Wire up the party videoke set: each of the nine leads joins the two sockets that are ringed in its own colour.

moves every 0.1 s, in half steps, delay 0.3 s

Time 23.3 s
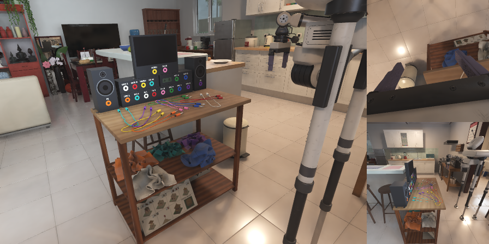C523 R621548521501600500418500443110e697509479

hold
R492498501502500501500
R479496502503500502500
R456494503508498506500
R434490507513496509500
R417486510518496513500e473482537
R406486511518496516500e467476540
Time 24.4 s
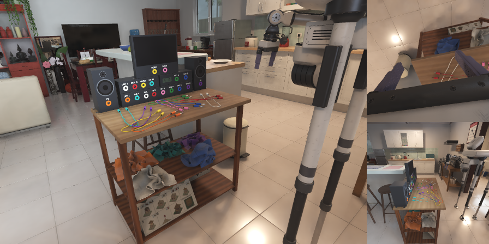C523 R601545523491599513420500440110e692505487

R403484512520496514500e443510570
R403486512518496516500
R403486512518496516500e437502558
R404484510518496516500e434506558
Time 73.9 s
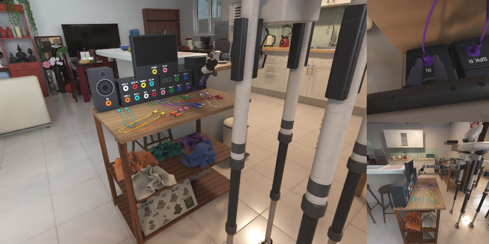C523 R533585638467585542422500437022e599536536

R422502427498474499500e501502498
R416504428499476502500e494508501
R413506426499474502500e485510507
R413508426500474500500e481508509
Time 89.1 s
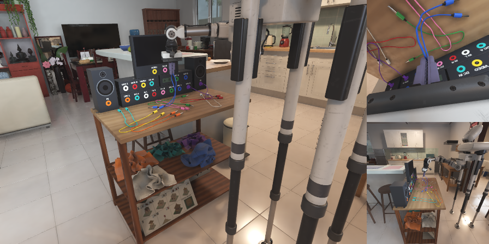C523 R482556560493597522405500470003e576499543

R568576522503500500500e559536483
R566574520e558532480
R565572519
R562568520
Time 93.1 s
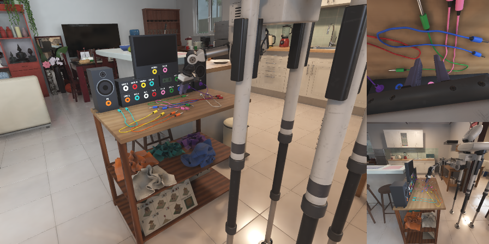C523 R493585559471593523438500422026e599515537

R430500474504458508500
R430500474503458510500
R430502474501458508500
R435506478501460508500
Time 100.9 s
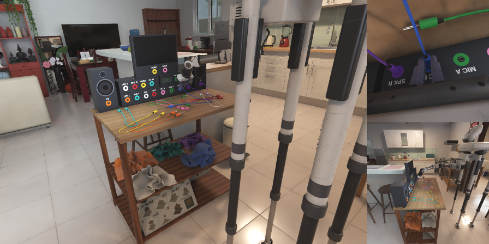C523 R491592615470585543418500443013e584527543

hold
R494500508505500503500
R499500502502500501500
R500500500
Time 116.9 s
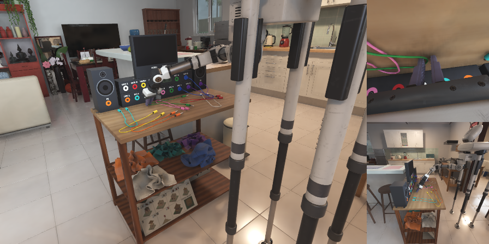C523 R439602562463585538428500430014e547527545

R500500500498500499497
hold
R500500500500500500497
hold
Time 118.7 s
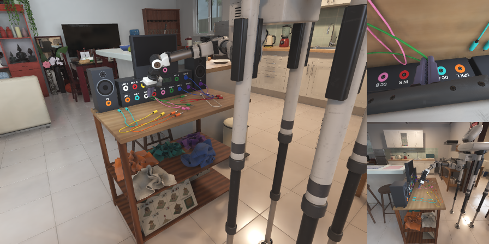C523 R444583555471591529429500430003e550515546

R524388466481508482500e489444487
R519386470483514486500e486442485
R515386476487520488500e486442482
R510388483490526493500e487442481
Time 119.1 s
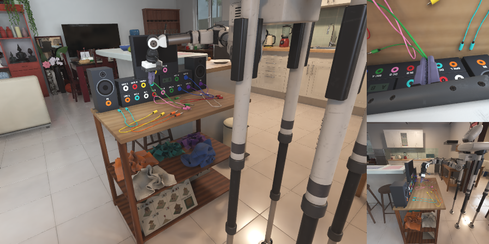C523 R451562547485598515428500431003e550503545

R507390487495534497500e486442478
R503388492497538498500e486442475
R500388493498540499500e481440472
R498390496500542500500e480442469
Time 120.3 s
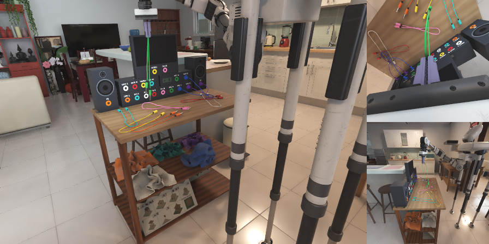C523 R454502541499600508401500483003e539474532

hold
R500500500
hold
hold
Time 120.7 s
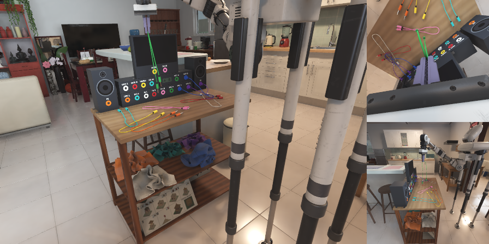C523 R454497540499600508400500490003e538472531

hold
hold
hold
hold
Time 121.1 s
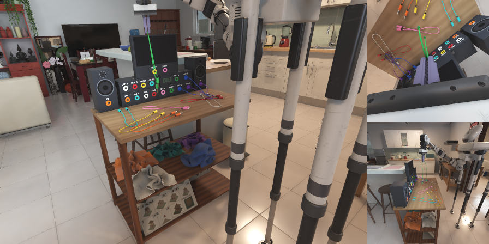C523 R454497540499600508400500490003e538472531

hold
hold
hold
hold
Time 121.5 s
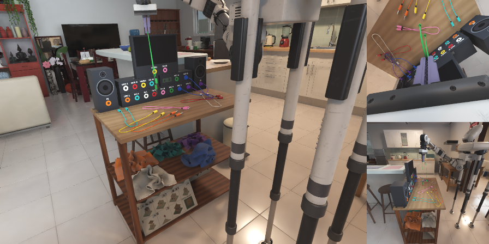C523 R454497540499600508400500490003e538472531

hold
hold
hold
hold
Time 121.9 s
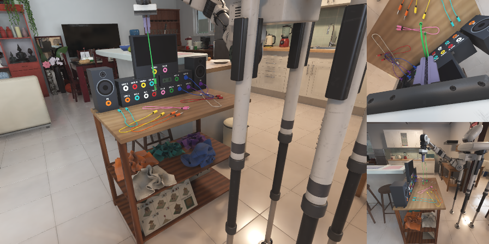C523 R454497540499600508400500490003e538472531

hold
hold
hold
hold
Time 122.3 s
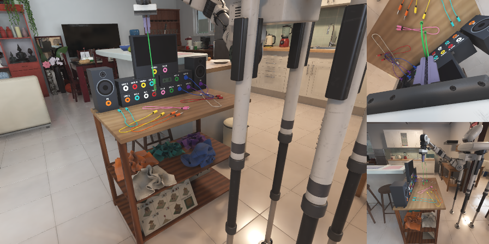C523 R454497540499600508400500490003e538472531

hold
hold
hold
hold
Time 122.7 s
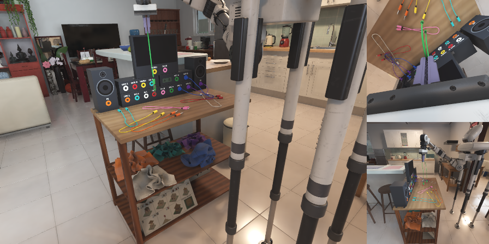C523 R454497540499600508400500490003e538472531

hold
hold
hold
hold
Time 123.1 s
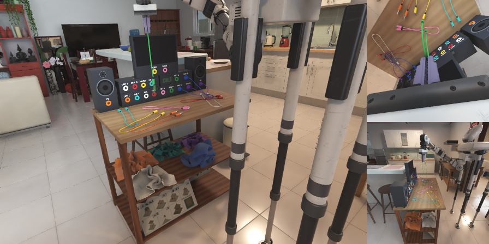C523 R454497540499600508400500490003e538472531

hold
hold
hold
R500500507
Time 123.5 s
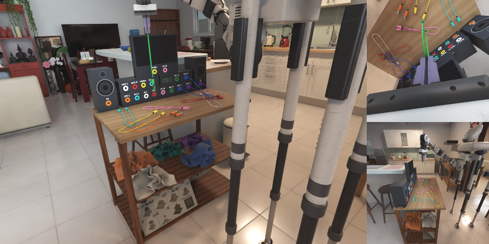C523 R454497540499600508400500490003e538472531

R500500517500498500500
R502502531503496500500
R501506543504494501500
R500514554504492501500
R501522564504492501500
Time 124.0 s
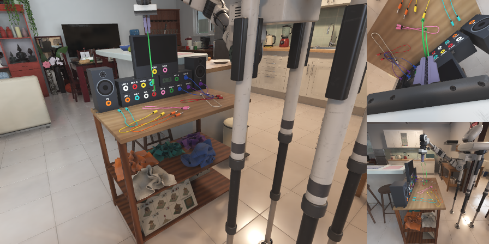C523 R454497543499600508401500489003e538473531

R503534568507490500500e505518511
R506544571507488500500e515522513
R515556562506488502500e528526520
R527564551506490502500e543530526
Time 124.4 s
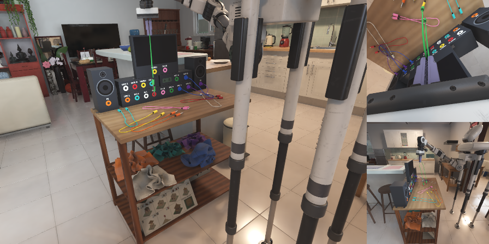C523 R454500554498599511401500484003e538475532

R543570536506492502500e562530527
R555572520504494501500e575532526
R569570507504496501500e588530521
R580566501e597528515
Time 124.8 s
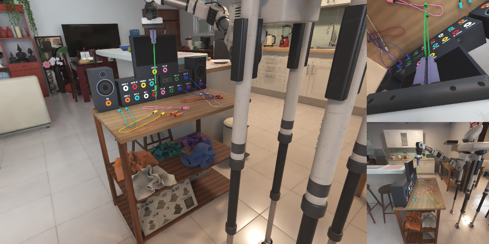C523 R457510564497599515403500477003e542480536

R592564495502498501500e605528508
R597562491e606528502
R599564489
R596564490501500498500
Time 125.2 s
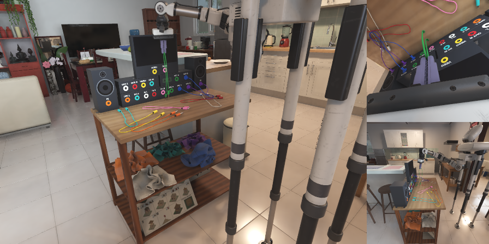C523 R472526567495598518403500474003e560486540

R593570490503500500500
R591574489e594536479
R587578491e589540475
R585582492501500498500e584540472
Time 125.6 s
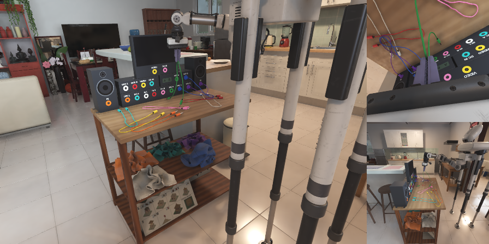C523 R492539565495598520404500473003e581493540

R580586491503500500500e579542468
R577588491
R575586492
R572586492502500501500
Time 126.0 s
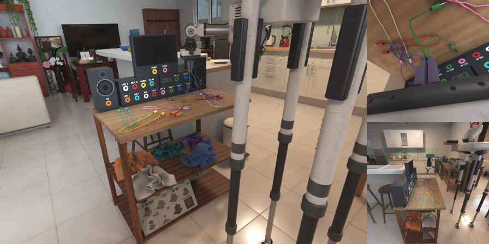C523 R509555563494598521404500473003e599501535

R569584493e563540457
R567582492503500500500
R563580494
R559578493503500500500
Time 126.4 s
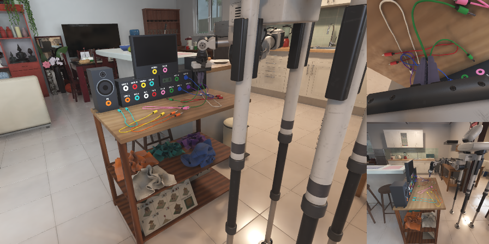C523 R524572561493597522404500473003e614511527

R552568493
R543558494e532522466
R535546496
R530538497
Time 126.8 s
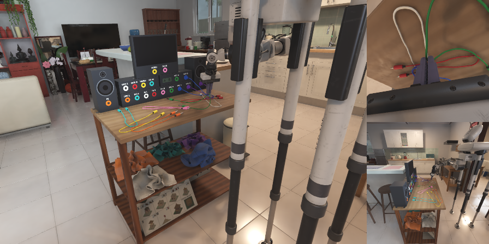C523 R536588560493597524404500473003e624519519

R521526498502500501500
R513516499
R506508499
hold
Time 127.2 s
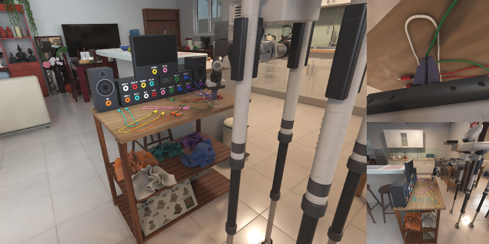C523 R543597559493597524404500473003e629523513

hold
hold
R500498500500500500523
hold
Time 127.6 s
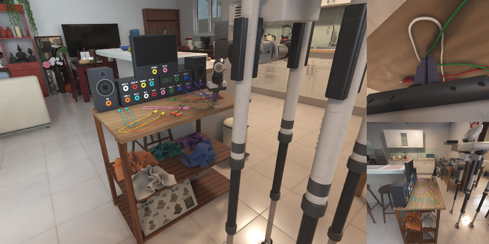C523 R544599559493597525404500473003e631525511

hold
hold
hold
hold
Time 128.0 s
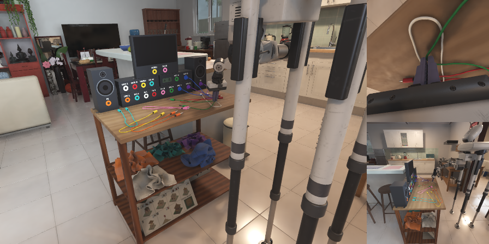C523 R544598559493597525404500473003e631524511

hold
R500496500
R498490499
R494480498501498498500
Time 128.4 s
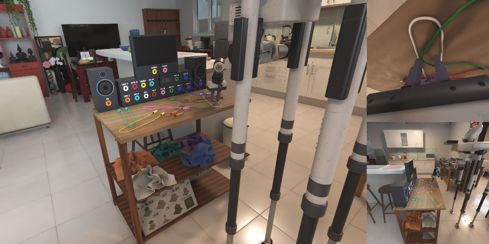C523 R544598559493597525404500473026e631524511

R488472499503496500500
R475464504504490501500
R461460509503486502500
R441462517506480502500e470478538
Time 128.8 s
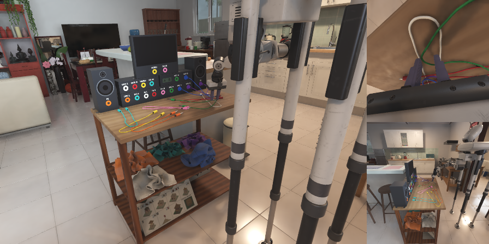C523 R543596558493596525404500472026e631523511

R427466524508474503500
R410474529509470504500
R402482533510468507500
R397490537511466508500e441508551
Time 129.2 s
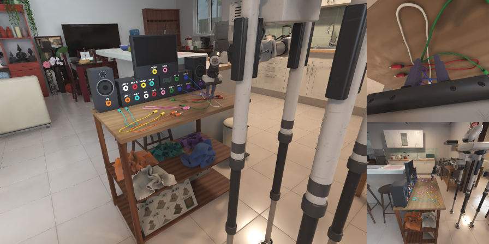C523 R535588561489595528408500462026e627520515

R397496537511466508500e438506549
R396498536510466507500
R396500536509466509500
R400504537510466510500
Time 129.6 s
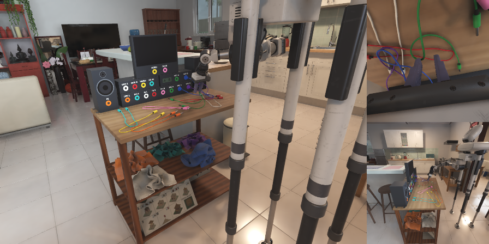C523 R515585568478593531419500442026e617520526

R408512535510466510500
R422518530509468509500e455524522
R437524526506470509500e461522517
R455526522504476508500
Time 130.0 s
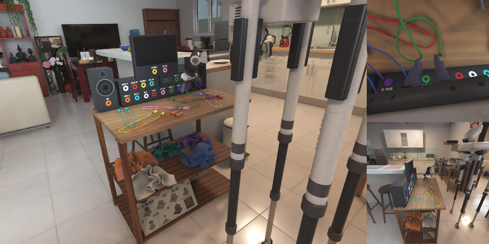C523 R497585574468590530432500426026e603524535

R470526515504482508500
R483520510504488505500
R492516504503492502500
R497508500502496501500
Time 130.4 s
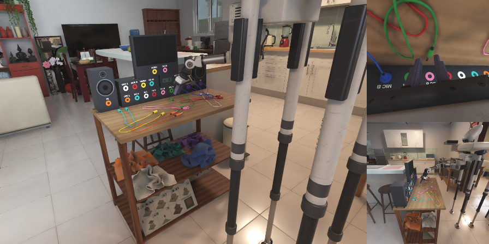C523 R483590580456586525450500413026e595528539

hold
R500500500
hold
hold
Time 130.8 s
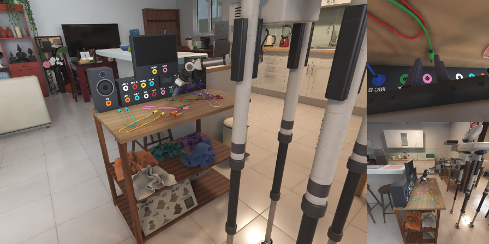C523 R481593580453585524455500411026e594532539

hold
R492504501500504500500
R483510503500508500500
R473520503498512499500
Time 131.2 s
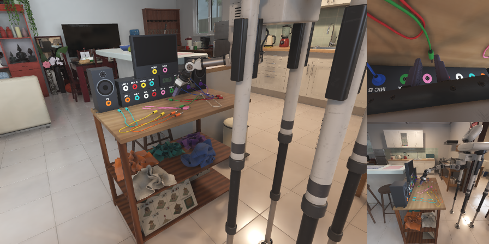C523 R481593581453585524455500411026e594532539

R472528505500514500500
R474530506
R483528507500504500500e477512505
R488520506e485504504
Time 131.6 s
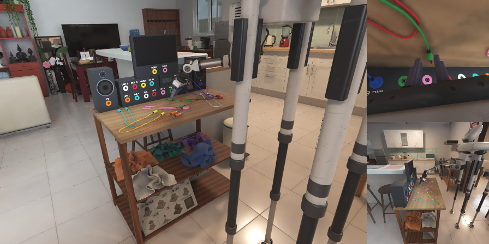C523 R477596581455585526449500414026e591533540

R492514504
hold
R499502502
hold
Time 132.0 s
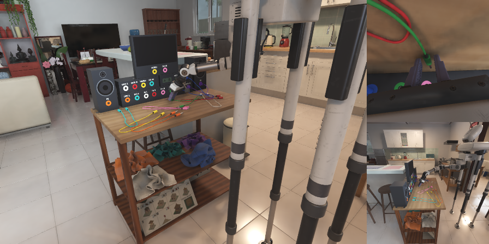C523 R474601582455585528447500415026e586536541

R500500500500500500474
R500500500
hold
hold
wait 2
